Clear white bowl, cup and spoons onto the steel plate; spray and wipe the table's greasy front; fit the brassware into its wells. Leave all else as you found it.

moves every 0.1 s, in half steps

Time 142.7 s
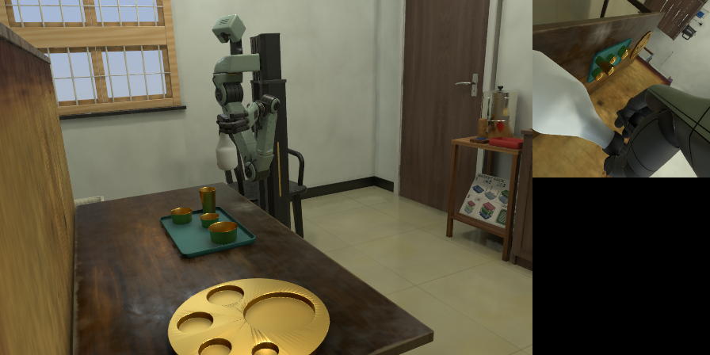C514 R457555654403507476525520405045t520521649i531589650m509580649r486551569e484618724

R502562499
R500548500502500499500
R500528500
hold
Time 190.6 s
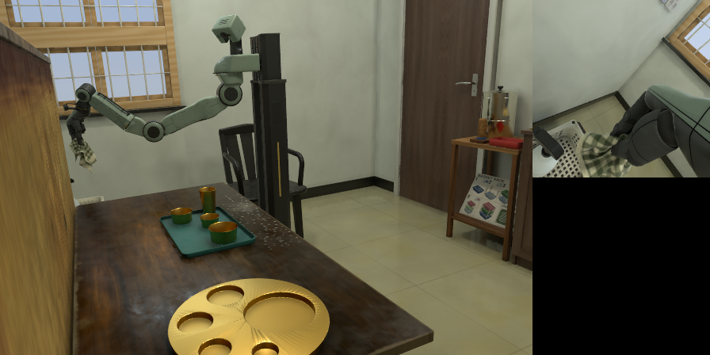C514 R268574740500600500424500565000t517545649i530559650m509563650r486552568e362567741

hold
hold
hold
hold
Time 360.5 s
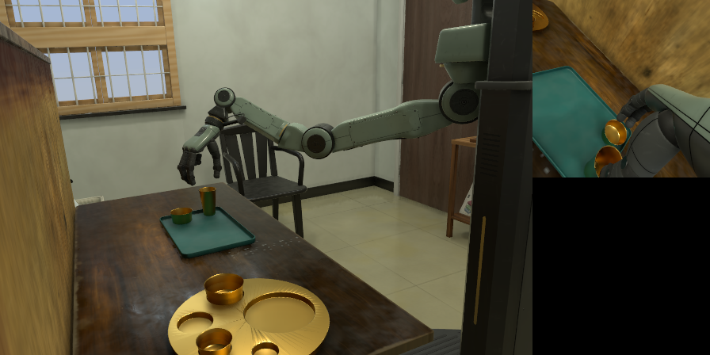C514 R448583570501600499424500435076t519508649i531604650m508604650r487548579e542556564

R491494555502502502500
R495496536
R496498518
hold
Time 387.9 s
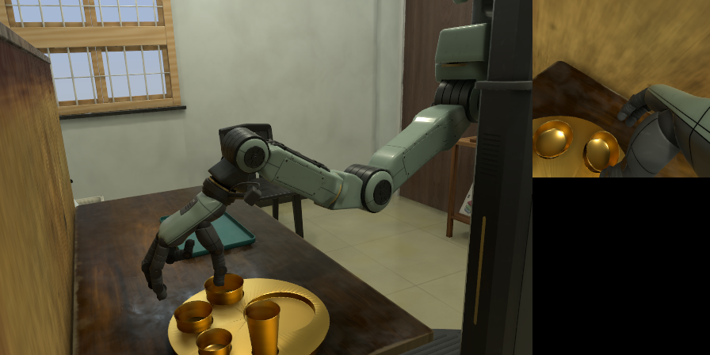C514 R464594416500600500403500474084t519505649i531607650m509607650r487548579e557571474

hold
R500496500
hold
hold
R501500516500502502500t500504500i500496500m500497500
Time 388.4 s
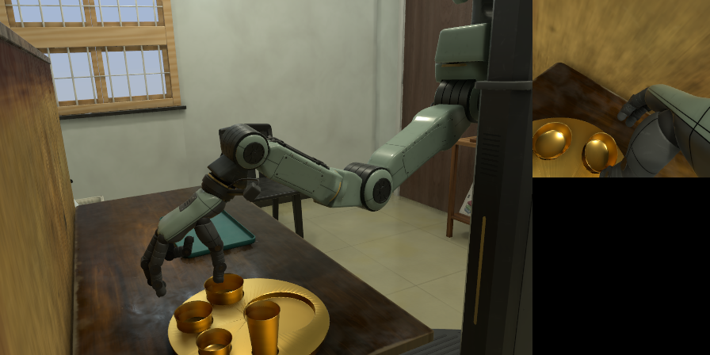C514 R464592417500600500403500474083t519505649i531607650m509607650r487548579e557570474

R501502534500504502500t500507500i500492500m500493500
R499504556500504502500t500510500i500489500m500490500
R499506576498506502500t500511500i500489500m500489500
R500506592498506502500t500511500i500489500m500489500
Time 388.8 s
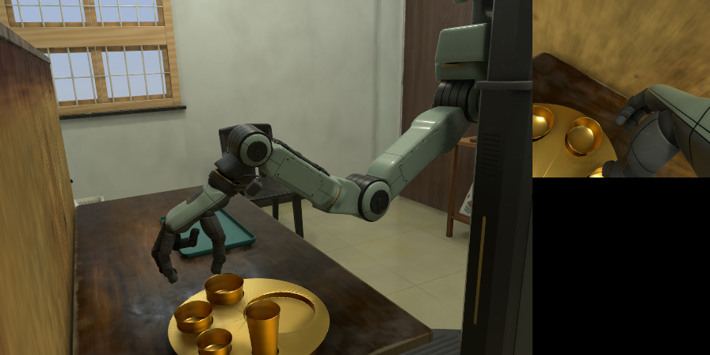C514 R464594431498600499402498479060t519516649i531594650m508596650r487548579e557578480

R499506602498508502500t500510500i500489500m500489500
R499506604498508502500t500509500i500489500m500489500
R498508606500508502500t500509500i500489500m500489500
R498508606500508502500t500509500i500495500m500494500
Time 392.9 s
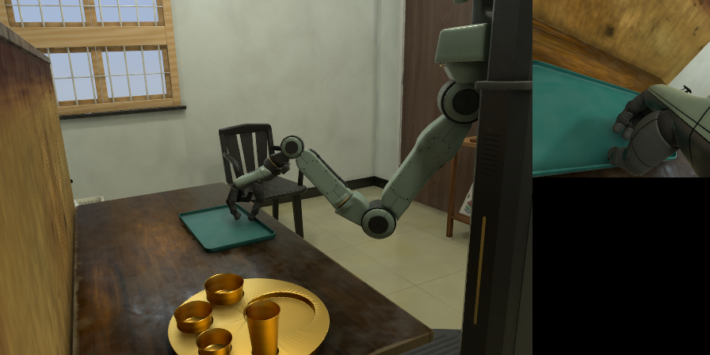C514 R481612554484598493402484510023t520535648i530577650m508577650r487548580e583617542

R527502512
R515502507
Rt499497501
hold
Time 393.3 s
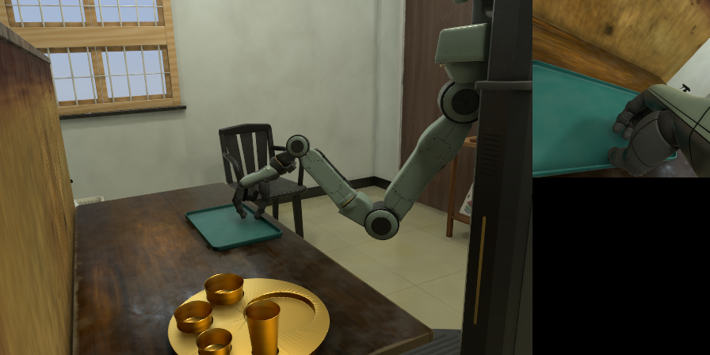C514 R485612556484598493402485510023t520535648i530577650m508577650r487548580e585618543

hold
R492492497t498497501
R484480495
R485458493t499500500
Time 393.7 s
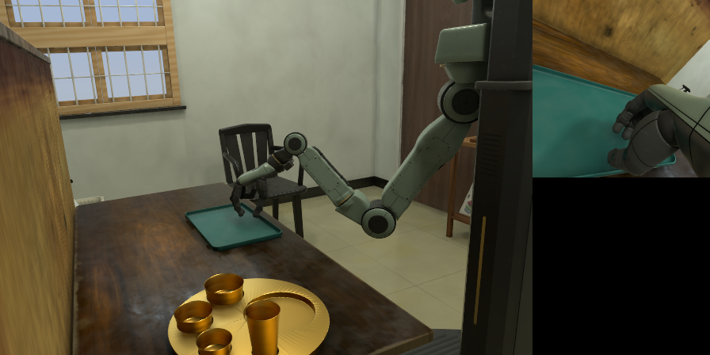C514 R483609555484598493402485510026t518532649i530577650m508577650r487548580e583616543

R490438495t501502499
R504418502
R515410507
R519414510
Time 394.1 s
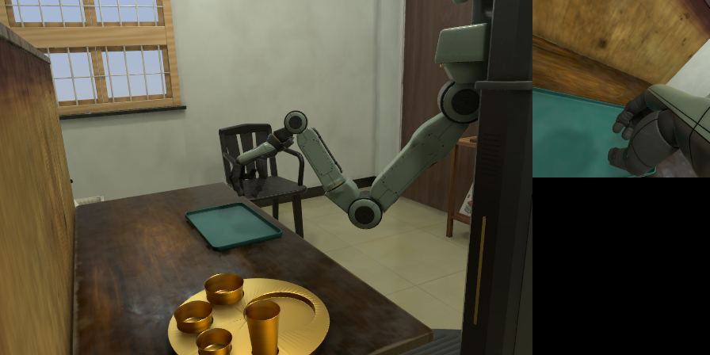C514 R484591556483598493402484510024t519534648i530577650m508577650r487548580e574610546

R519424508
R513442507
R508462505
R504482502
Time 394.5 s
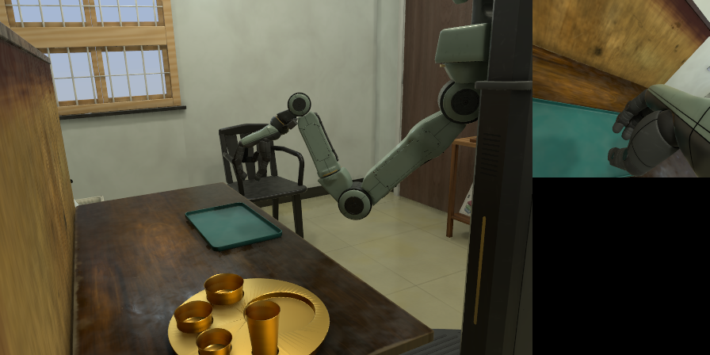C514 R487580557484598493402484510024t519534648i530577650m508577650r487548580e567603550

R502494500
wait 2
Rt500498500i500503500m500503500
Rt500495500i500506500m500506500
Rt500491500i500509500m500509500
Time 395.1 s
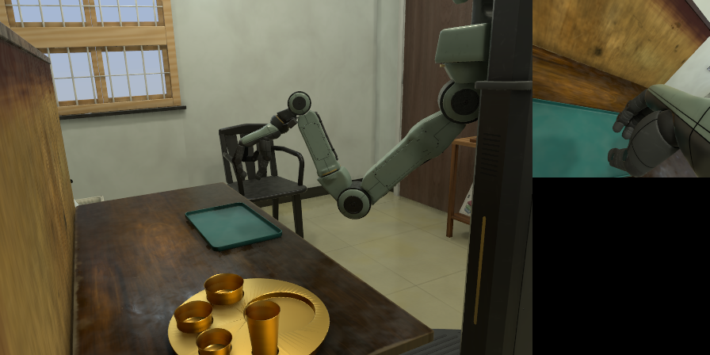C514 R487580557484598493402485510028t519532648i530580650m508580650r487548580e567603550

Rt500489500i500510500m500510500
Rt500489500i500511500m500511500
Rt501489500i500511500m500511500
Rt501489500i500511500m500511500
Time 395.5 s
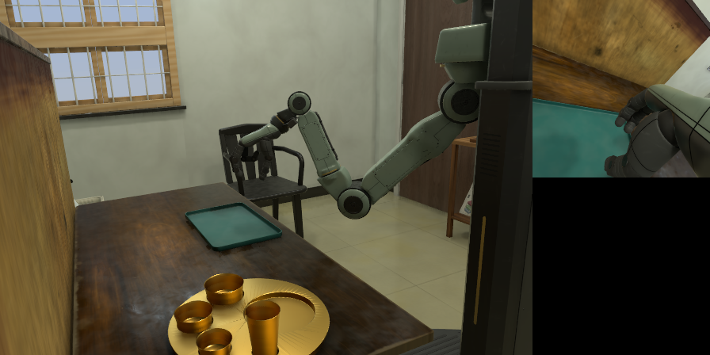C514 R487580557484598493402485510055t519519649i530593650m508594650r487548580e567603550

hold
hold
hold
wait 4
R500500498
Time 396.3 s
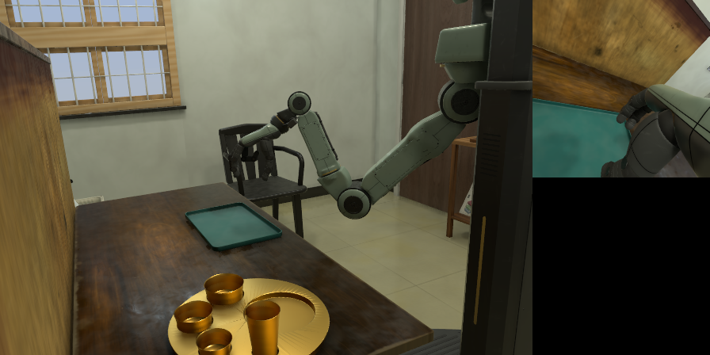C514 R487580557484598493402485510070t520512648i530600650m508601650r487548580e567603550

R499494490500498502500
R498488478501496506500
R498482460501492510500
R499476448501490514500
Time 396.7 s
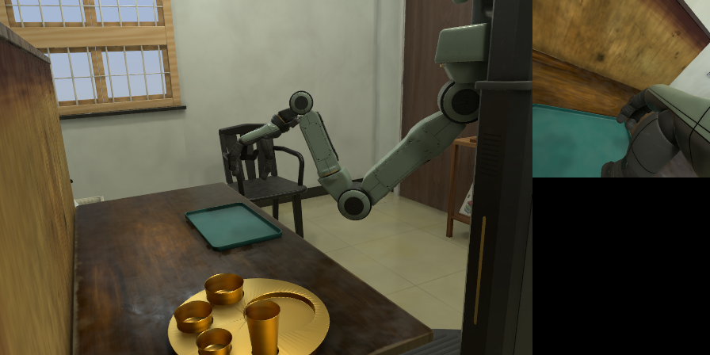C514 R486577552480598493402480506070t520512648i530600650m508601650r487548580e566603548

R497470440503488516500
R496468433502488518500
R496470435500488518500
R495474445501488516500
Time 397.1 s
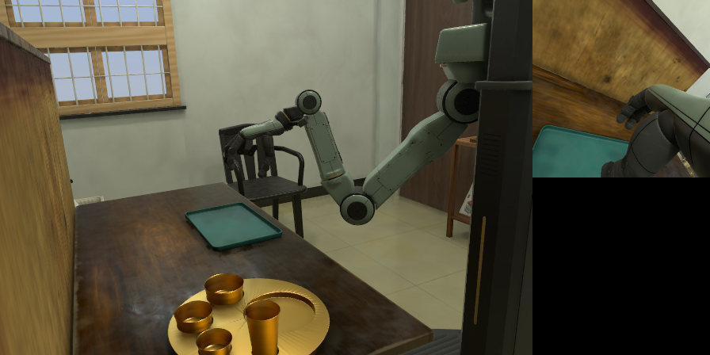C514 R485570538468594492406467497070t520512648i530600650m508601650r487548580e566605541

R498482460501492510500
R498488474499494506500
R499494488500496504500
R500498496
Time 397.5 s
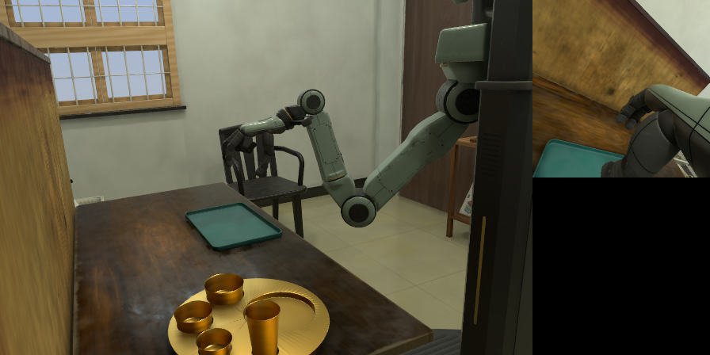C514 R484567532463592491408462492070t520512648i530600650m508601650r487548580e566605539

hold
hold
hold
hold
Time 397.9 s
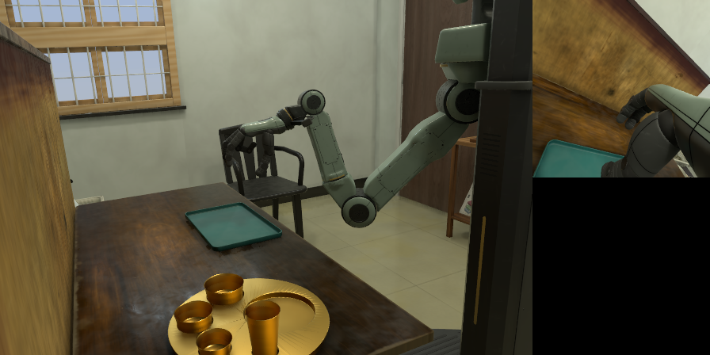C514 R484567531462592491408462492070t520512648i530600650m508601650r487548580e566605538

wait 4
R500500500
hold
hold
hold
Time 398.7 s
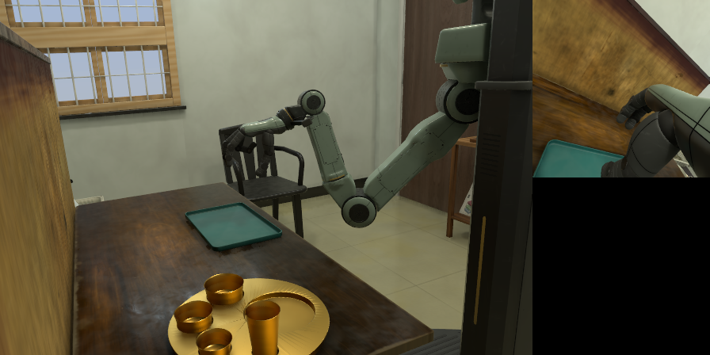C514 R484567531462592491408462492070t520512648i530600650m508601650r487548580e566605538

hold
hold
hold
hold
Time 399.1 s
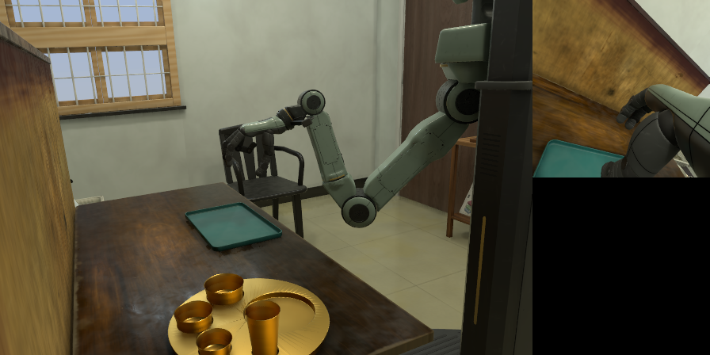C514 R484567531462592491408462492070t520512648i530600650m508601650r487548580e566605538

done
